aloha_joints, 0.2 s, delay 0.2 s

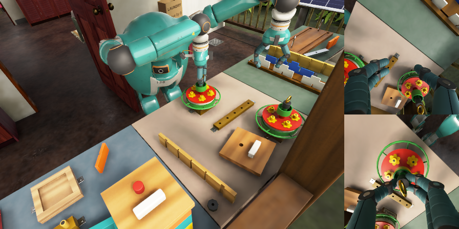R joints 132 37 -71 103 107 -95 -46, 394 51 144, 3 0 -100, -79 61 -2, 13, tips 0 -15 144, 12 16 146, -12 14 146. L joints 144 82 -100 94 -64 97 83, 507 300 193, -3 1 -100, 72 70 -1, 53, tips 0 36 145, 12 -35 147, -12 -35 147. Torso joints 378. Base. Camera 996 -331 654, -67 25 -70, 44 89 -10
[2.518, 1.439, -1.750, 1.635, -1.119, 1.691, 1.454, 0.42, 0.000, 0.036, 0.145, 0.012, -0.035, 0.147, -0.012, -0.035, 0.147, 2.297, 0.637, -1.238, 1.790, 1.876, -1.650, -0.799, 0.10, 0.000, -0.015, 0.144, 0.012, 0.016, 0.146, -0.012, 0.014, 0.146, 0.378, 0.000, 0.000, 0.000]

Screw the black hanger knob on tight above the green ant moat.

[2.523, 1.440, -1.748, 1.634, -1.119, 1.696, 1.454, 0.43, 0.000, 0.036, 0.145, 0.012, -0.035, 0.147, -0.012, -0.035, 0.147, 2.372, 0.663, -1.326, 1.796, 1.936, -1.578, 0.074, 0.00, 0.000, 0.014, 0.128, 0.012, -0.008, 0.135, -0.012, -0.010, 0.135, 0.376, 0.000, 0.000, 0.000]
